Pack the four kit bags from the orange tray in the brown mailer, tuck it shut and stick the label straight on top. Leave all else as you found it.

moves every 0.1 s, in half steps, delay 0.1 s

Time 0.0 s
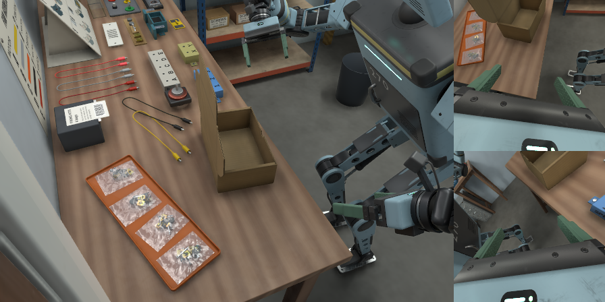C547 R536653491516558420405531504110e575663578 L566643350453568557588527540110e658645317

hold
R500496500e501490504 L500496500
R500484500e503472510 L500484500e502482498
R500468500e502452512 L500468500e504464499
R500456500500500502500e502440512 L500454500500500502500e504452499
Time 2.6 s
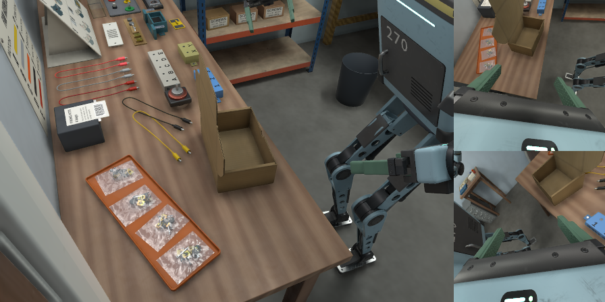C547 R536623491516558420405531504110e578623584 L566613350453568557588527540110e661609316

hold
hold
hold
hold
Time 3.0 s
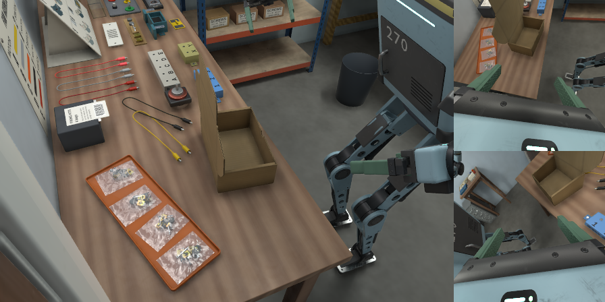C547 R536623491516558420405531504110e578623584 L566613350453568557588527540110e661609316

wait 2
B502499501
B510497504
B523494509
L494502499 B536490514
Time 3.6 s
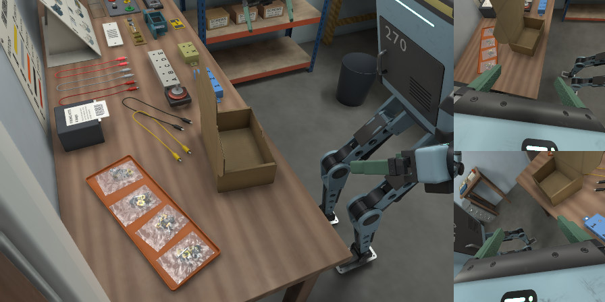C547 R532623490516558420405530503110e572623583 L564612349452568556587527541110e658609316

B547487518
B554485521
B558484522
B558484522
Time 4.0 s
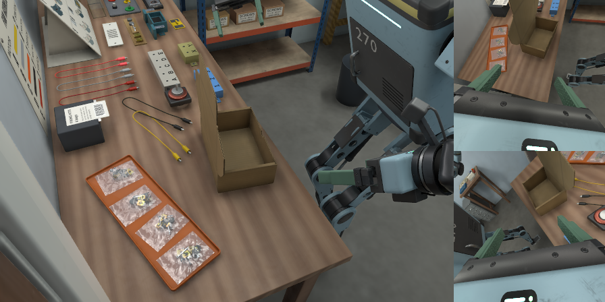C547 R506623482521558421405531497110e541623578 L546613344449568553584527547110e643609317

B556485522
B550486520
B540488516
B529492512
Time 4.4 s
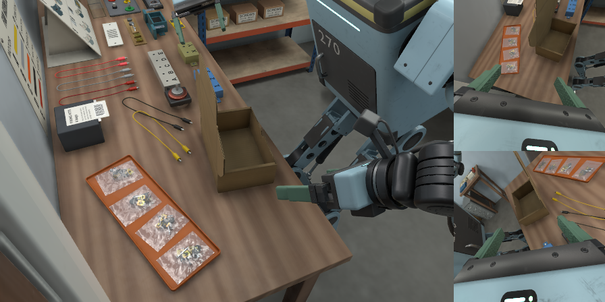C547 R481623473526558423405531491110e512623571 L530613338446568550582526551110e629609317

B516496507
hold
hold
hold
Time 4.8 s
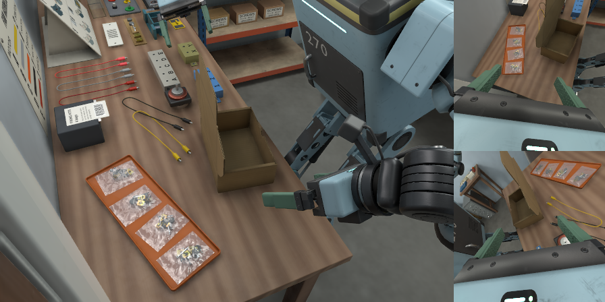C547 R478623471527558423405531490110e506623569 L528613336446568549581527552110e627609316

hold
hold
hold
hold
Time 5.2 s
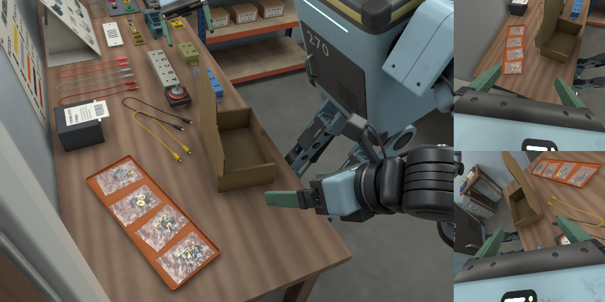C547 R478623471527558423405531490110e506623569 L528613336446568549581527552110e627609317

hold
hold
R494480474503510503464 L472502504503490497464
R488460446505520503500 L445506508506480491500e451506491
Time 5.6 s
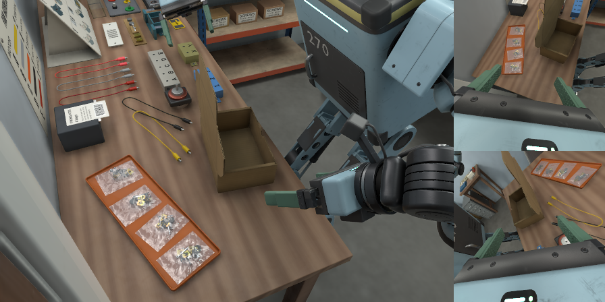C547 R477622469524559423405530493109e505622568 L526613337445568548580525555108e626608316

R483452430507526504500 L435508505507476489500e436522493
R477452423511530505500 L435512505509472490500e439524496
R474454418513534505500 L441514505509468490500
R472468419514536503500 L450520505509466490500
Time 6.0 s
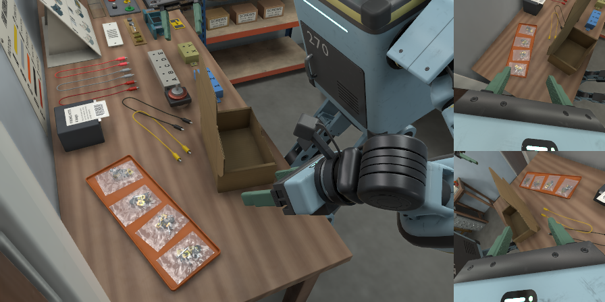C547 R473611453506566425405527516074e490619554 L512615339442570541569515571074e613613315

R468482419512536501500 L456522502509466490500
R465500420512536501500 L459528499509466490500
R465518420512536503500 L462532497506466491500
R463538420509536506500 L464536498506464491500
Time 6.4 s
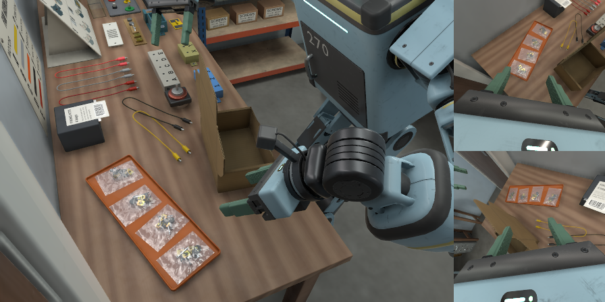C547 R466611435486573433412522543074e479616535 L503621339438573530549506587074e606616316

R461554423504532509500 L463540500506464491500
R454570432499526514500 L461546501504466491500
R447580445494518517500 L461550501504466493500
R441586462489504522500 L463554502504466493500
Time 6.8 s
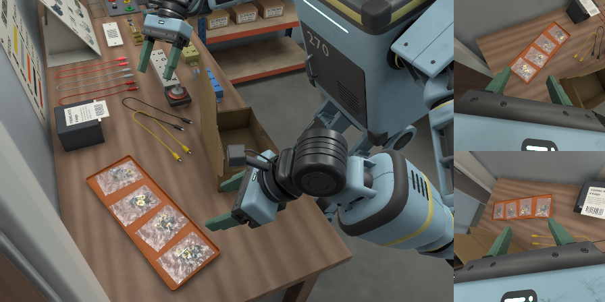C547 R456624420466570438421514559074e479622522 L495631339437576516525500597074e599621318

R440588476487492528500 L463562502502464492500
R442590484487484530500 L462570503502464492500
R448588486487478528500 L464578504501464494500
R457590484491472522500 L467588502499466494500
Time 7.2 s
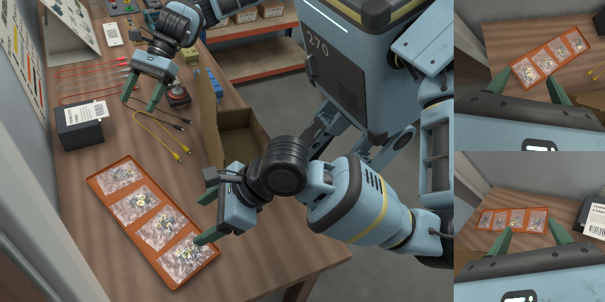C547 R444642415460556428413503549074e485632527 L486646340439579501498498600074e591628322

R462590477494466517500 L469594503499466494500
R463592467502464511500 L470598503499468496500
R463586456510468502500 L473594502499472498500
R463574448518472494500 L479580501497478497500
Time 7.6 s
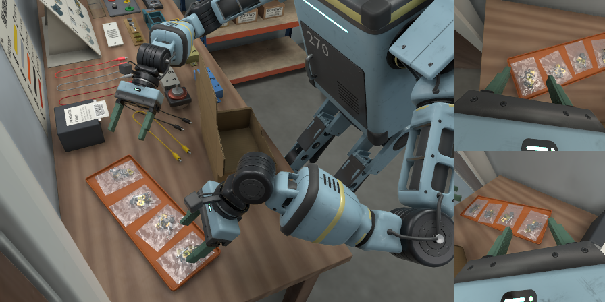C547 R437661407476555420404495526074e483632521 L480666340443581487475499597074e585638330

R468562443521478489500 L487558501499484498500
R479550442521488489500 L494530501
R490540455518494492500
R497520477
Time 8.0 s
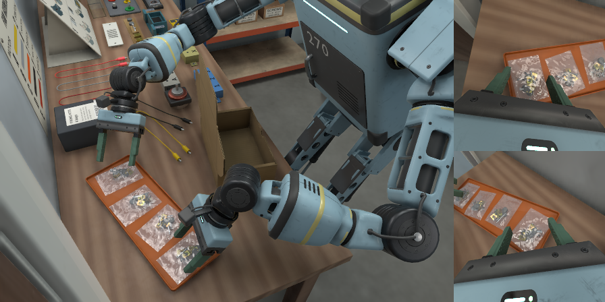C547 R432672395489568427401500514074e481628499 L478674341445582482469500595074e583641333

hold
R500500502500502500500
hold
R500502500
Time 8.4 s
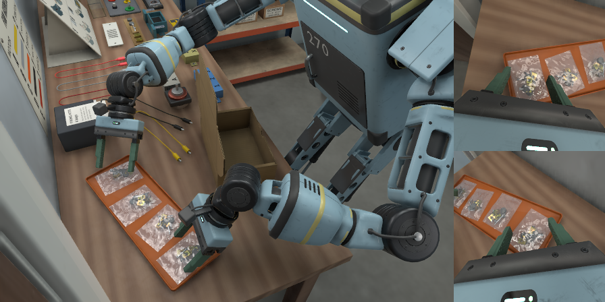C547 R432673395489568428401500515074e481628498 L478674341445582482469500595074e583641333

hold
L500500500
L498510501
L496524501
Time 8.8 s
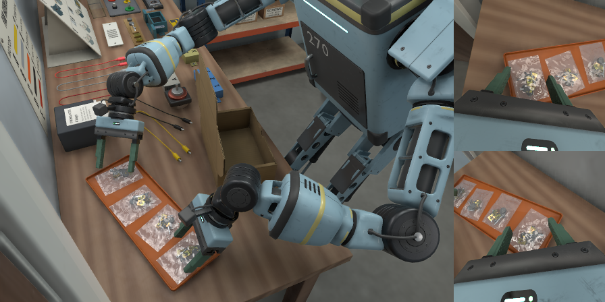C547 R432673395489568428401500515074e481628498 L478674341445582482469500595074e583641334

L498528501
L500522500
L500516500
L500514500500500498500
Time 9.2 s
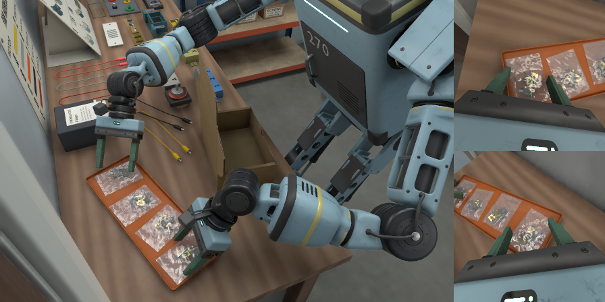C547 R432673395489568428401500515074e481628498 L477678341445581481469500595074e583643335

hold
hold
L500508500502500499460
L500504500504500499460
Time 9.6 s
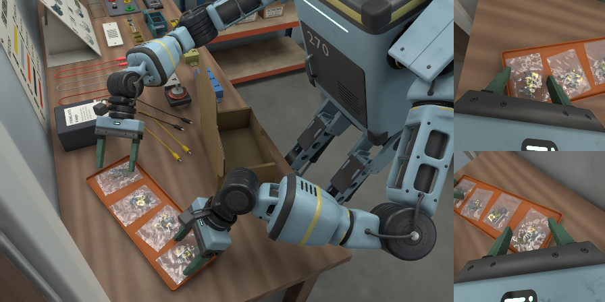C547 R432673395489568428401500515074e481628498 L477678341445581480469502595074e582643335

L500504502504500499460
L498504508504502501490
L500500502502500500490
L502500500500500500490
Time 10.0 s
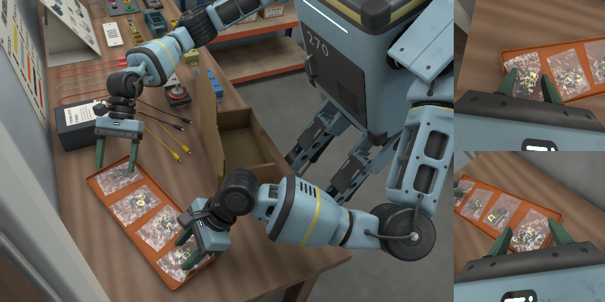C547 R432673395489568428401500515074e481628498 L477678341446582482469500595049e583643335

L500500500500500500490
R500500500 L500500500500500500490
L500500500500500500490
L500500500500500500490
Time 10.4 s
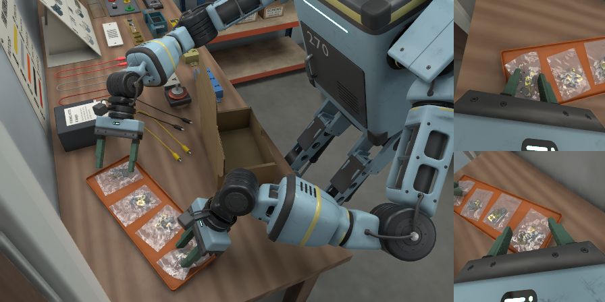C547 R432673395489568428401500515074e481628498 L477678341445582482469500595030e583643335

L500500500500500500490
L500500500500500500490
L500500500500500500490
L500500500500500500491
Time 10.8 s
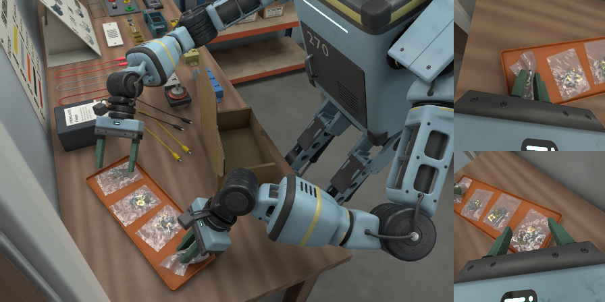C547 R432673395489568428401500515074e481628498 L477678341445582482469500595011e583643335

L500500500500500500494
hold
hold
hold
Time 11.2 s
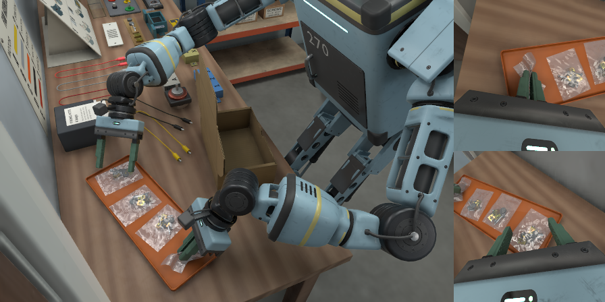C547 R432673395489568428401500515074e481628498 L477678341445582482469500595004e583643335

hold
L524480510500508502500
L550458522499516504500
L566442534499522504500
L572436544500526502500
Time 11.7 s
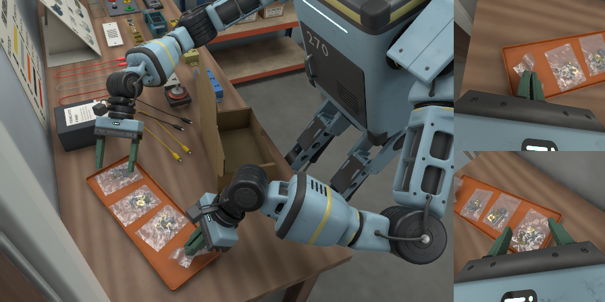C547 R432673395489568428401500515074e481628498 L484672344443581486476500597004e591640330

L579438547501528496500
L586446547500528490500
L592454546500528484500
L594462547500528482500
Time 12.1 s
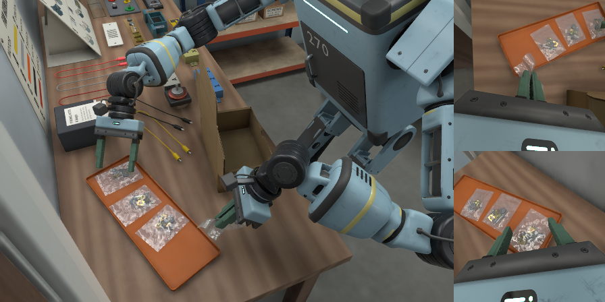C547 R432673395489568428401500515074e481628498 L502660354444583497496501600004e602632323

L582468554501530480500
L565472566499532477500
L536476582496534481500
L510480597497534487500
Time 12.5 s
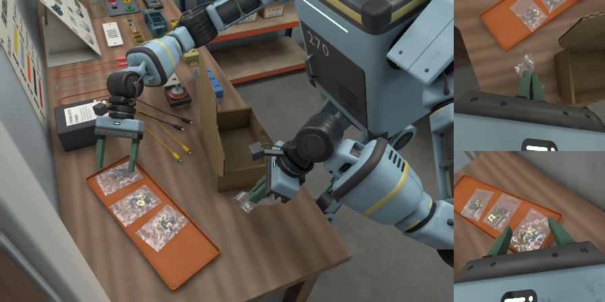C547 R432673395489568428401500515074e481628498 L519653366457590507518501598004e600628321

L489488606497532493500
L476500610498528500500
L471518606501522506500
L468532601502518511500
